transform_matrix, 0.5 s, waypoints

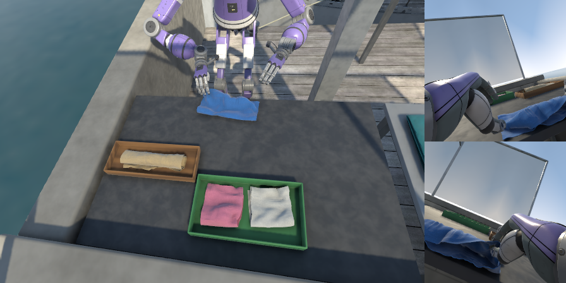R 549 -78 848, 68 25 -69, 72 -3 69, 0, tips 15 46 121, 22 56 124, 4 56 124, -13 53 122. L 507 181 896, 61 -48 -63, -71 2 -70, 45, tips 15 -17 124, 21 -77 125, 4 -77 125, -13 -77 122. Base. Camera 1306 142 1647, -51 -16 -85, -14 98 -11
right matrix: -0.149 0.722 0.676 0.549 0.967 -0.035 0.251 -0.078 0.204 0.691 -0.693 0.848; gripper: 0.000; thumb: 0.015 0.046 0.121; index: 0.022 0.056 0.124; middle: 0.004 0.056 0.124; ring: -0.013 0.053 0.122
left matrix: -0.345 -0.710 0.614 0.507 -0.880 0.016 -0.475 0.181 0.328 -0.704 -0.630 0.896; gripper: 0.045; thumb: 0.015 -0.017 0.124; index: 0.021 -0.077 0.125; middle: 0.004 -0.077 0.125; ring: -0.013 -0.077 0.122
base: 0.000 0.000 0.000

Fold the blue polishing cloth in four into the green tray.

right matrix: -0.150 0.696 0.702 0.544 0.970 -0.035 0.242 -0.078 0.193 0.717 -0.670 0.843; thumb: 0.015 0.038 0.124; index: 0.021 0.057 0.125; middle: 0.004 0.058 0.125; ring: -0.013 0.059 0.122
left matrix: -0.345 -0.710 0.615 0.506 -0.880 0.016 -0.475 0.181 0.328 -0.704 -0.630 0.896; gripper: 0.044; index: 0.021 -0.076 0.125
